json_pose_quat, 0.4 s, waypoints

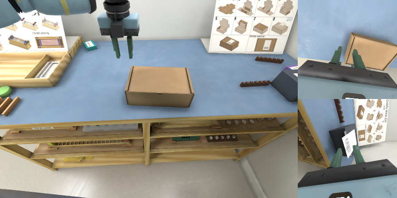R 539 -581 968, 89 16 -42, 41 8 91, 34. L 615 127 1030, 1 1 -100, 4 -100 0, 34. Base. Camera 206 6 1268, 66 5 -75, 8 -100 0
{"right": {"position": [0.539, -0.581, 0.968], "rotation": [0.346, 0.540, 0.647, 0.413], "gripper": 0.034}, "left": {"position": [0.615, 0.127, 1.030], "rotation": [0.002, -1.000, -0.021, -0.004], "gripper": 0.034}, "base": [0.000, 0.000, 0.000]}

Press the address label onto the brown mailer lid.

{"right": {"position": [0.550, -0.579, 0.968], "rotation": [0.349, 0.539, 0.645, 0.415], "gripper": 0.000}}
